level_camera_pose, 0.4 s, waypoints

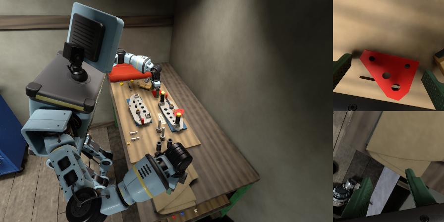R 83 699 325, 0 100 0, 45 0 89, 52. L -23 857 1181, 0 100 0, -36 0 93, 110. Base. Camera 903, 6 67 74, 100 -9 0
R521675331500600500545500589052 L494714545500600500464500593110 B500500500

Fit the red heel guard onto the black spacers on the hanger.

L494718545500600500464500593110
